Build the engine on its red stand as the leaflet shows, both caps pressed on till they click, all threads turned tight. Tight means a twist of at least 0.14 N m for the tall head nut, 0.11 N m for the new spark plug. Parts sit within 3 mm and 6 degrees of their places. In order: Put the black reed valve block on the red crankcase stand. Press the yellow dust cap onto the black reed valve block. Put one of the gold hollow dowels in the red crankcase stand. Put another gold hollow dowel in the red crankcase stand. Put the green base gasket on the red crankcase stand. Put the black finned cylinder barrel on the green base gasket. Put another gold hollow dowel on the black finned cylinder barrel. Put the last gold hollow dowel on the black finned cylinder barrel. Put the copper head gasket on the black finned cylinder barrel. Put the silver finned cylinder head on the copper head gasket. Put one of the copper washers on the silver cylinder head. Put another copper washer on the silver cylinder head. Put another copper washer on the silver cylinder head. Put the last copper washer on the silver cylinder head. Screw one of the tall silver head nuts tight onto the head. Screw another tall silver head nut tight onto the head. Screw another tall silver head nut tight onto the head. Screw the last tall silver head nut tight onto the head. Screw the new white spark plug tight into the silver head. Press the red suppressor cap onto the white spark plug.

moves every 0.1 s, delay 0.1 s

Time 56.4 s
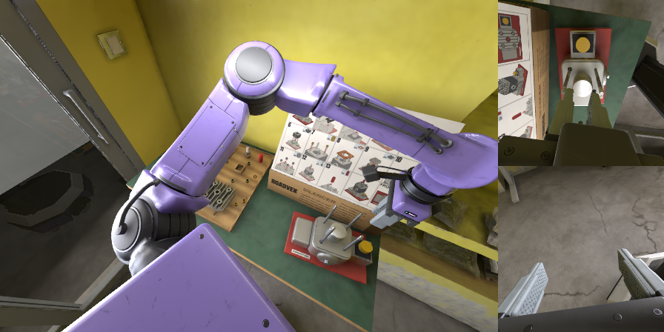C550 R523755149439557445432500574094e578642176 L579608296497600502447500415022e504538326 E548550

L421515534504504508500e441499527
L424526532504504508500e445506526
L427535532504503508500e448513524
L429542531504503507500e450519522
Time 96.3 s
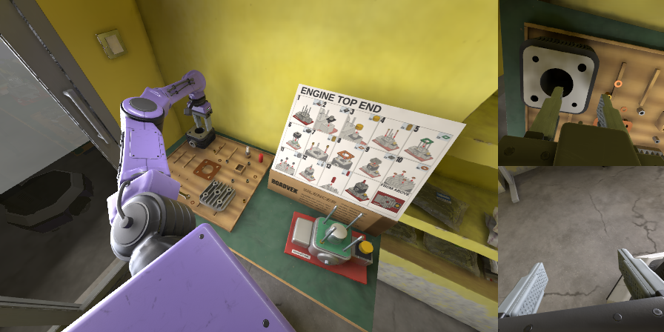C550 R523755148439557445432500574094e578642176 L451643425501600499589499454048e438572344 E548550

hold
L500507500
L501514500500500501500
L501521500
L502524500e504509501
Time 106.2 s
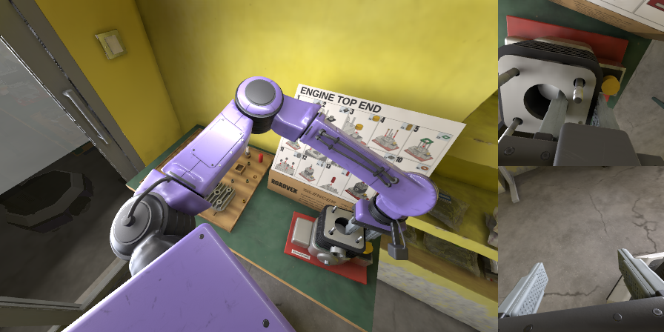C551 R523755148439557445432500574094e578642176 L580633294499600501593501464036e508555332 E548550

L500499498499500498500
hold
hold
L499498499501499503500
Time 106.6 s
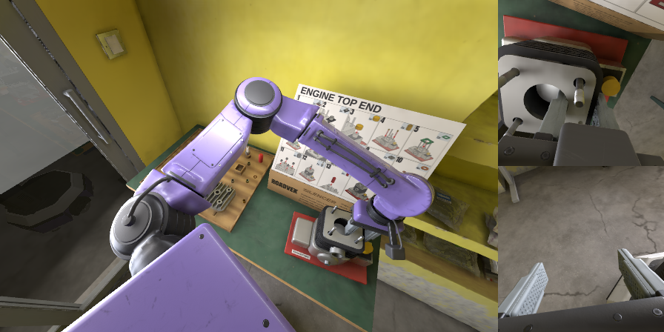C551 R523755148439557445432500574094e578642176 L580634294501600500593499464036e508556333 E548550

L497500499502499506500
L497500500503499506500
hold
L498496500502500501500
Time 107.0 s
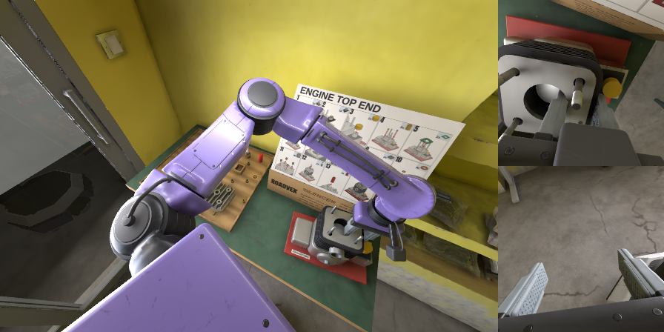C550 R522755148439557445432500574094e578642176 L579635295498600501593503464036e509556332 E548550

L499495500503500499500
L499495500503500498500
L499494500502500499500
L499495499498499502500
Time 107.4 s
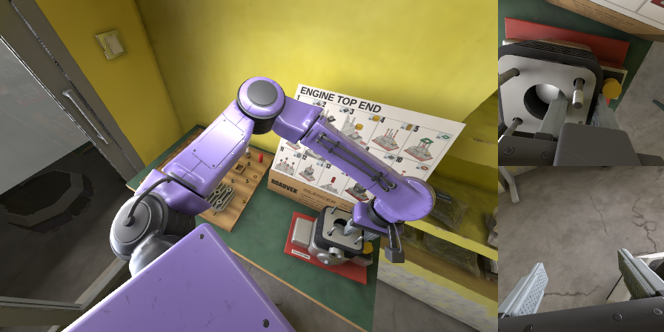C550 R523755148439557445432500574094e578642176 L580635295500600503593501464036e509555331 E548550

L498495498495499503500
L498495497
hold
L498497498501500502500
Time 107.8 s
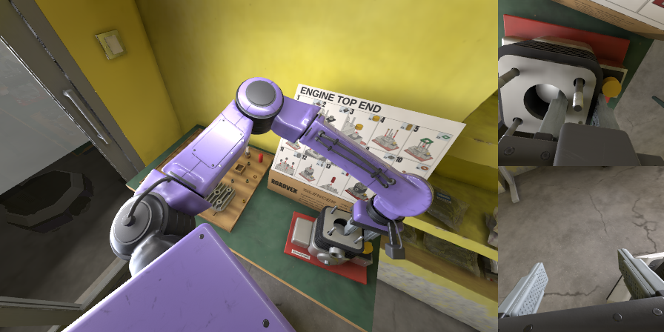C551 R523755148439557445432500574094e578642176 L580635294499600499593500464036e508556332 E548550

L498498498502499501500
L499500499
L499501499502499501500
hold
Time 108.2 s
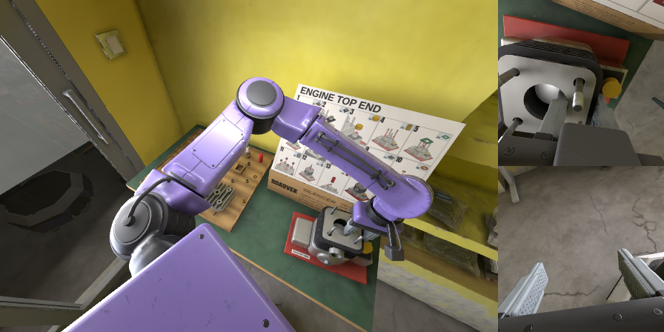C550 R523755148439557445432500574094e578642176 L580635295500600500593500464036e509556332 E548550

L498498499
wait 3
L498497499
L498496500
hold
hold
L498496500
hold
L498496501
hold
hold
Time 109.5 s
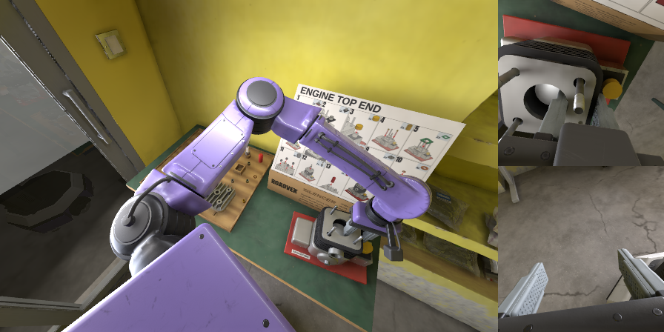C550 R523755148439557445432500574094e578642176 L580636295500600501594500465036e509556332 E548550

hold
hold
L499496501
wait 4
L499500501500501500513
hold
L498501500
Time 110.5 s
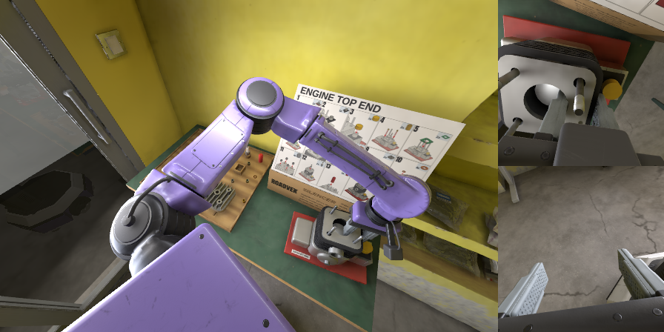C550 R523755148439557445432500574094e578642176 L580636295500600501594500465048e509556332 E548550

hold
hold
hold
hold
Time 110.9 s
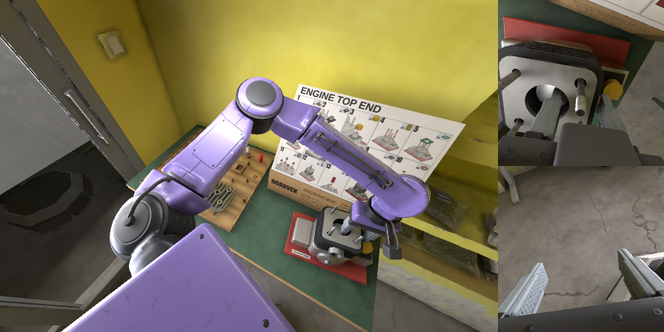C550 R523755148439557445432500574094e578642176 L580636295500600501593500464049e509556332 E548550

hold
hold
L501500500
L501500501
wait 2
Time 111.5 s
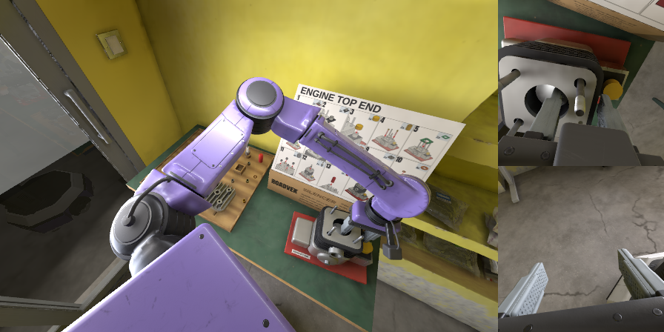C550 R523755148439557445432500574094e578642176 L580636296500600501593500464049e509556332 E548550

hold
L500493500
L500483500e497494500
L500464500e493485499
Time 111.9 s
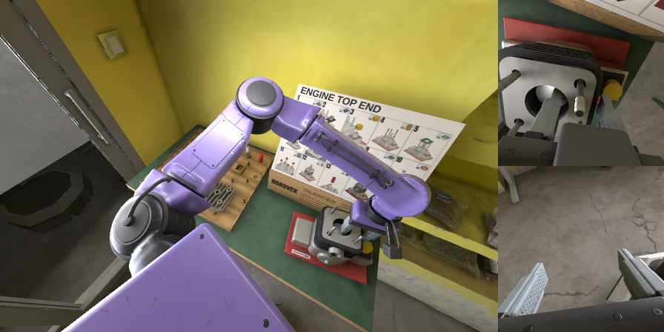C550 R523755148439557445432500574094e578642176 L580635296500600501593500464049e509556332 E548550

L499447500e490477497
L496435501e485470496
L490433502e481468497
L476449505e472474504
